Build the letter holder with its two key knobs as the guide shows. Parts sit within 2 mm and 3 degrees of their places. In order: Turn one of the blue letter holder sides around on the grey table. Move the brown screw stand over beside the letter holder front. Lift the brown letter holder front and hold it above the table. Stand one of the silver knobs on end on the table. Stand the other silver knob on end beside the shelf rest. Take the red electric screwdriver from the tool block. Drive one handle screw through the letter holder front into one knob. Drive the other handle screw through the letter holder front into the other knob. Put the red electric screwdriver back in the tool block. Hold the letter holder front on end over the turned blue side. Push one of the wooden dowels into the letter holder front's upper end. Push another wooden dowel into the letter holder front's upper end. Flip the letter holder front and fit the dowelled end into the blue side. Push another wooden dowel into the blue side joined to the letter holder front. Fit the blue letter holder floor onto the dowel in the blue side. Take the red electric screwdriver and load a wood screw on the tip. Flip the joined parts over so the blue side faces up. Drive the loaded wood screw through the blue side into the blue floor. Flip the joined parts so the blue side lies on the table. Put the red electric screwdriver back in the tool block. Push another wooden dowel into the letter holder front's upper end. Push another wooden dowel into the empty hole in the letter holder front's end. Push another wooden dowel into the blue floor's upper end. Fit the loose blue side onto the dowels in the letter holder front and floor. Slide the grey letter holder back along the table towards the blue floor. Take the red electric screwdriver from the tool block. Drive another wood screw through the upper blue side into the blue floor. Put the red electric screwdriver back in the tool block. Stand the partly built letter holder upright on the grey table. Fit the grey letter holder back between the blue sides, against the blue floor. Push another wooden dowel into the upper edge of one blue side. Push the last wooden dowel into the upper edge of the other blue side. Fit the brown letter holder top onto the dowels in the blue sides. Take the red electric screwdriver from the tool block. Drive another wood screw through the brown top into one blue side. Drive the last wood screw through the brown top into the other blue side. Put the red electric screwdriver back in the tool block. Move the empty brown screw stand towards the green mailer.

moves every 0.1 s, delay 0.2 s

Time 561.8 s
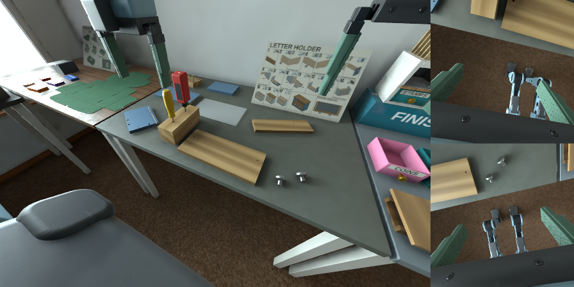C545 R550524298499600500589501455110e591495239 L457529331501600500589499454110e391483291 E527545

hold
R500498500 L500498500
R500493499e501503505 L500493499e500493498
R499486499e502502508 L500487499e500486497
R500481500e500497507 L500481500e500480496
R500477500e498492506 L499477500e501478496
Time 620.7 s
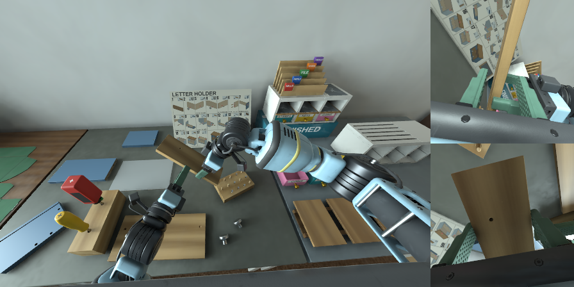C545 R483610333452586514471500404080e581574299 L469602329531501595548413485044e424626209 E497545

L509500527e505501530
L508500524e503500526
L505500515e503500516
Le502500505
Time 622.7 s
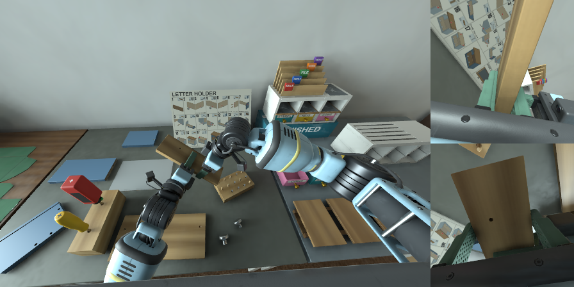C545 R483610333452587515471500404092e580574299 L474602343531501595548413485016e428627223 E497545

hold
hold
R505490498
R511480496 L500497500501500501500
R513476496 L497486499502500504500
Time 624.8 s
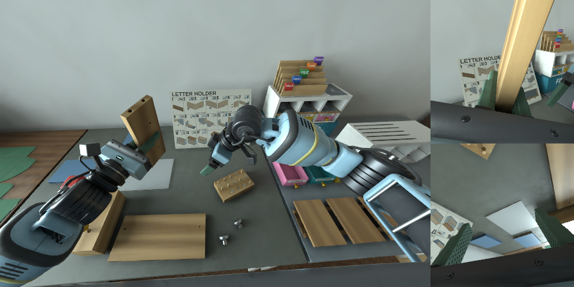C545 R489600332452587515471500404094e585570299 L449567334542491590588528462016e372598238 E497545

L481500493513501527500
L480500493513501527500
L480501493513501528500
L480500493513501528500
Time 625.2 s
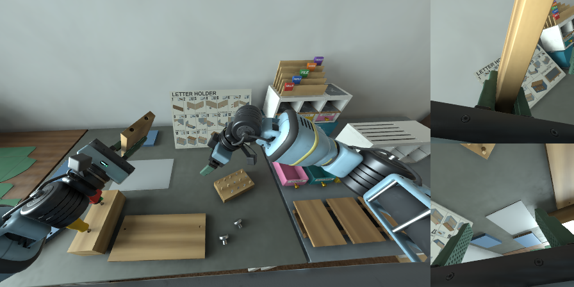C545 R489600332452587515471500404094e585570299 L439567331548492588563572472016e358580229 E497545

L481500493513501527500
L481500493513501527500
L480499493512500527500
L483499495510500522500
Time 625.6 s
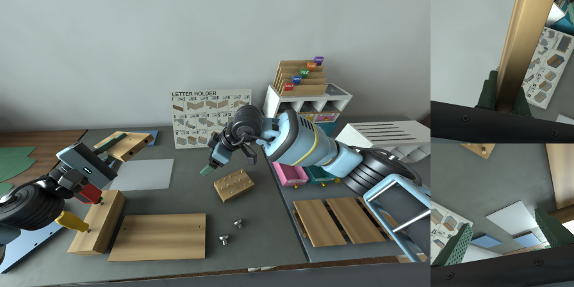C545 R489600332452587515471500404094e585570299 L432567328551496586531594486016e353570224 E497545

L488499496508501516500e496482491
L493499498505500509500e498490495
hold
L500499500
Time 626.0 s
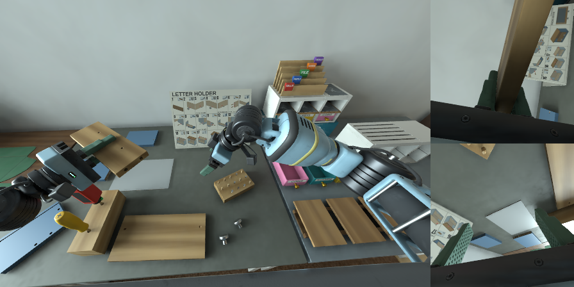C545 R489600332452587515471500404094e585570299 L425567326553500585501600500016e350559218 E497545

hold
hold
B497502500
B493506500
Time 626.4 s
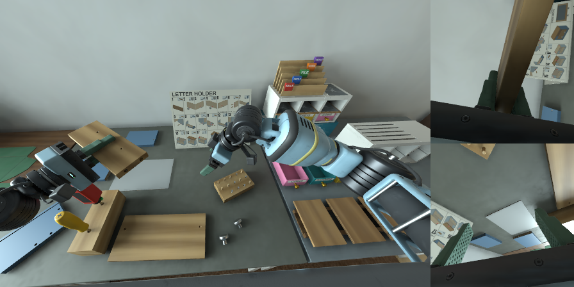C545 R489600332452587515471500404094e585570299 L425567326552499585500600500016e350558218 E497545

B487511500
B482515500
B477519500
B472523500
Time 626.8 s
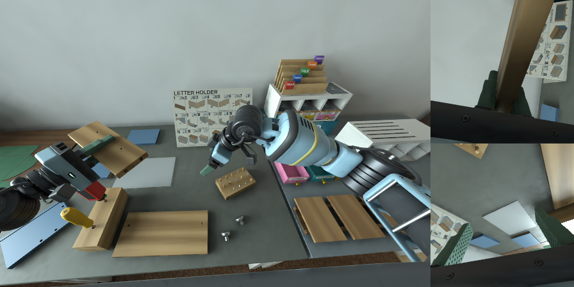C545 R489600332452586514471500404094e586570299 L425567326552500585501600500016e350558219 E497545

B468526500
B465529500
B462532500
B459534500
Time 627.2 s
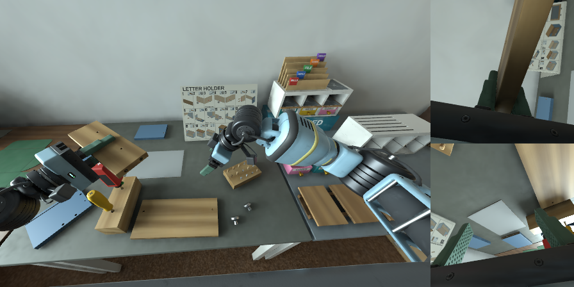C545 R489600332452587515471500404094e585570299 L425567326552499585501600500016e350558218 E497545

B456535501
B455537501
B454538500
B454538500
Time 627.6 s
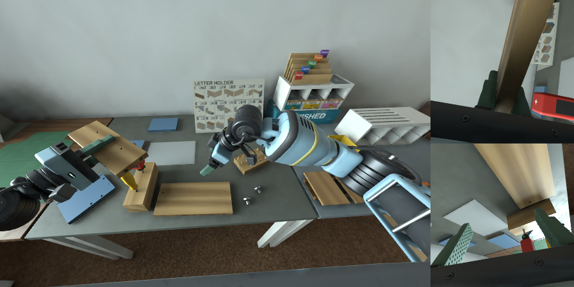C545 R489600332452586515471500404094e585570299 L425567326552499585501600500016e350558218 E497545

B454537500
B455537500
B457536500
R500500500 B459534500
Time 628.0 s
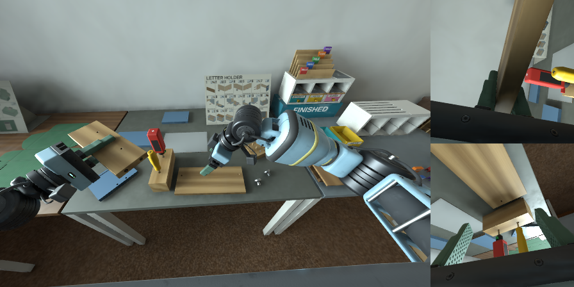C545 R489600332452587515471500404094e587570301 L425567326552499585501600500016e352558221 E497545

B462531500
B465528500
B468526500
B473523500
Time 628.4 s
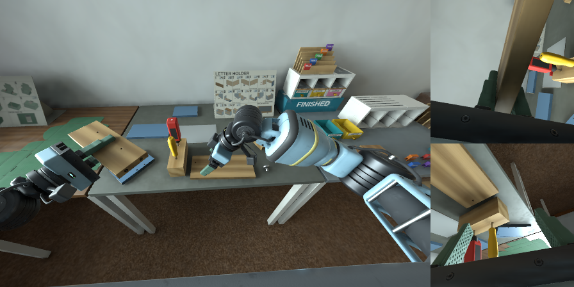C545 R489600332452587515471500404094e586570299 L425567326552499585501600500016e350558218 E497545

B478519500
B482514500
B487510500
B492506500
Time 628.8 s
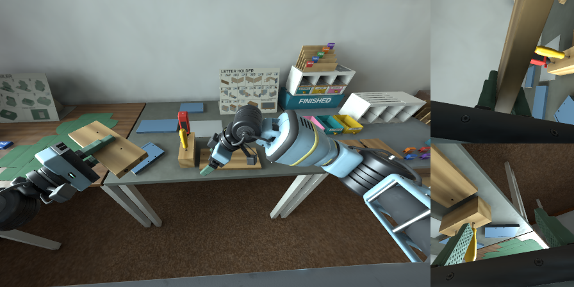C545 R489600332452587515471500404094e587570300 L425567326552499585501600500016e351558219 E497545

hold
hold
hold
hold
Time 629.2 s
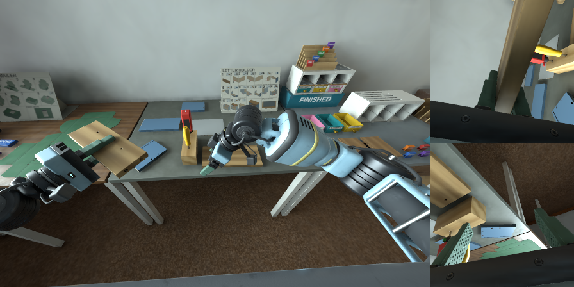C545 R489600332452587515471500404094e586570299 L425567326552499585501600500016e350558218 E497545

hold
hold
hold
R512505506500505500500
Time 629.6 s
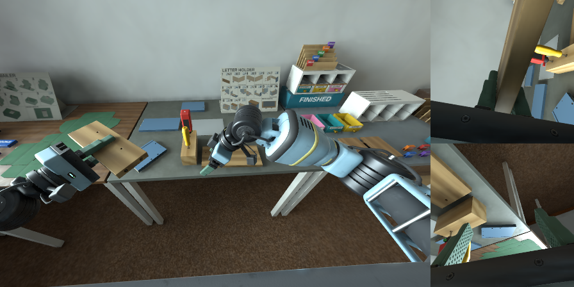C545 R489600332452587515471500404094e585570299 L425567326552499585501600500016e350558218 E497545

R525511512500510500500
R536515517500513500500
R542517519500515500461
R545519521500517500500
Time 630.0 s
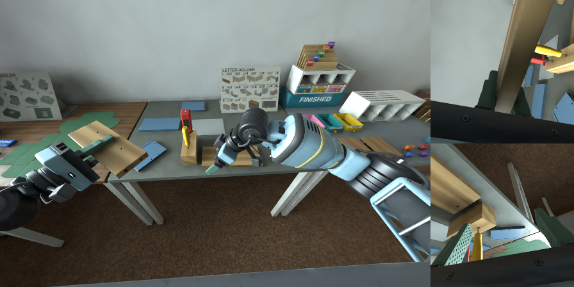C545 R498604336454587520459500409094e592571295 L425567326552499585501600500016e350558218 E497545

R545519521500517500465
R545519521500517500500
R545519521500517500500
R545519521500517500500
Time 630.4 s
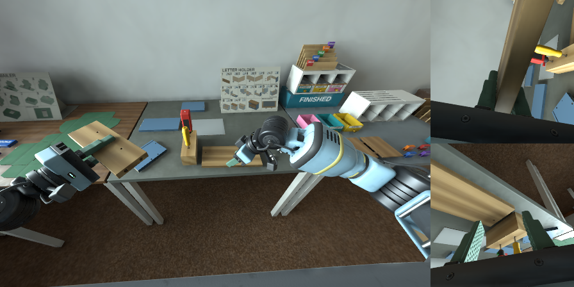C545 R518612345461587531438500422052e603574288 L425567326552499585501600500016e350558218 E497545

R545519520500517500500
R546519520500517500500
R546519520501517500500e513499488
R545520520500517500500
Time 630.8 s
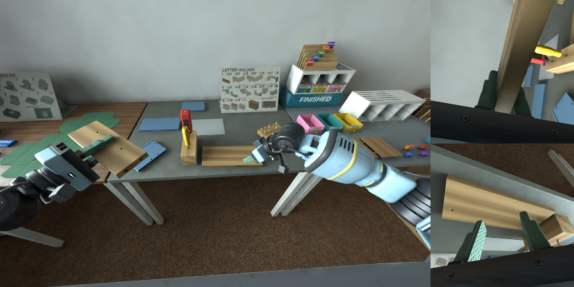C545 R535620353469587539422500438052e609575282 L425567326552499585501600500016e350558218 E497545

R545519520500517500500
R545519520500517500500
R544518519500516499500
R537515516500513499500
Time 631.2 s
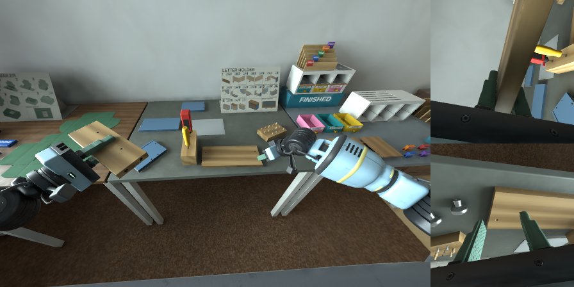C545 R555628362479587546409499460052e614576278 L425567326552499585501600500016e350558218 E497545

R528511512501510500500
R515506506501506500500
R505502501
R500500500
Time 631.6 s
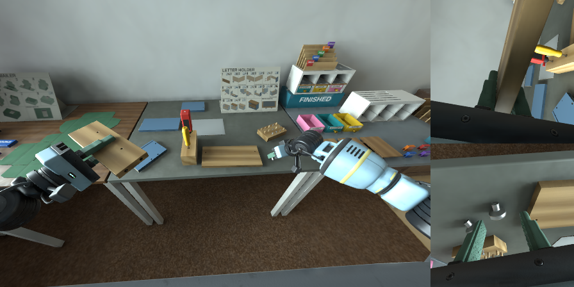C545 R570634368488586549403500477052e615577276 L425567326552499585501600500016e350558218 E497545

hold
R501500501500499500500
R509500507500494500500
R518500515500488500500
R524500521500483500500e498489509
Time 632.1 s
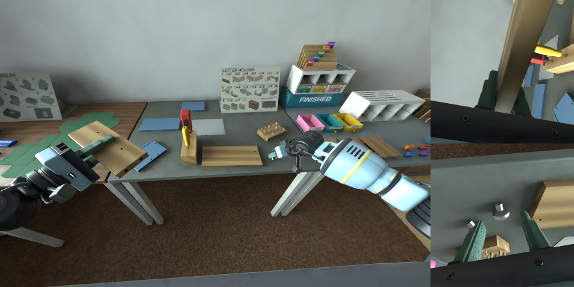C545 R570634369488586549403500476052e615577276 L425567326552499585501600500016e350558218 E497545

R527500524500480500500
R526499522500481500500
R521500518500484500500
R513500511500490500500
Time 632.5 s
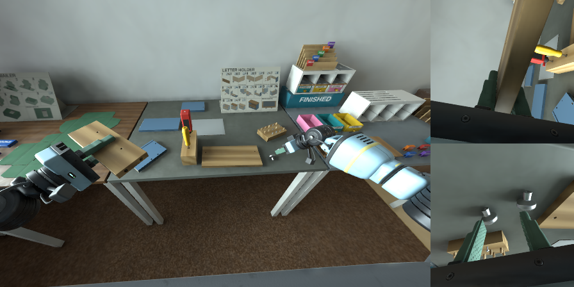C545 R581634378476587544412500452052e613574279 L425567326552499585501600500016e350558218 E497545

hold
hold
R497507503501503499500
R495514507501505499500
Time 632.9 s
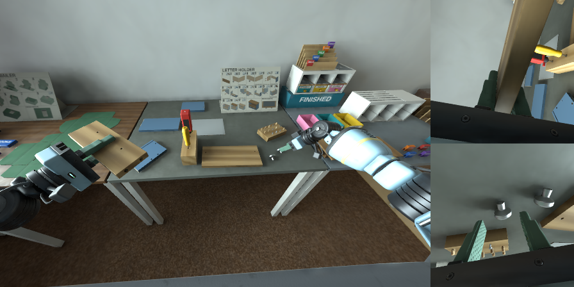C545 R586634381471587540419499442052e609573284 L425567326552499585501600500016e350558218 E497545

R494517508500504499500
R495515507500503499500
R496513506
R497511505
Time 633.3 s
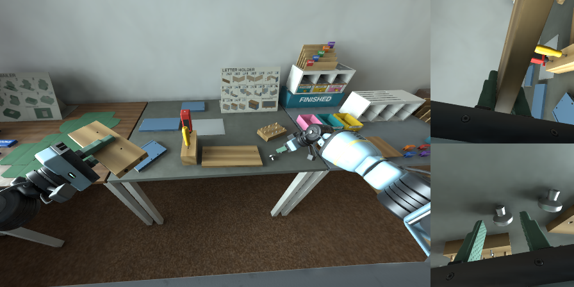C545 R584641384474587543415501447052e604576286 L425567326552499585501600500016e350558218 E497545

R498507503
R499502501
hold
hold
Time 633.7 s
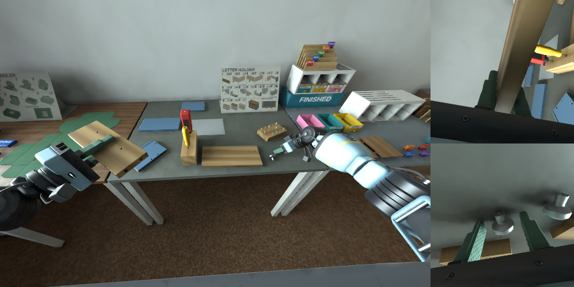C545 R583644386475587543415501447052e601577288 L425567326552499585501600500016e350558218 E497545

hold
hold
hold
R501500501
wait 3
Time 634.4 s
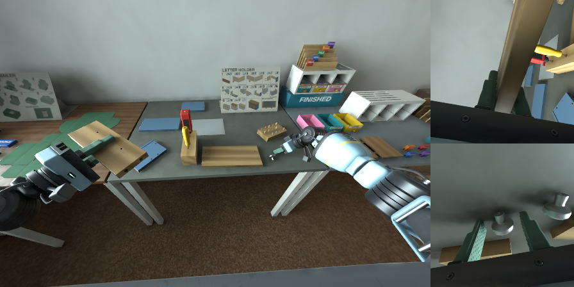C545 R583644386475587543415501447052e600577288 L425567326552499585501600500016e350558218 E497545

R500500500500500500460
R500500500500500501460
R500500500500500501460
R500500500500500500465
hold
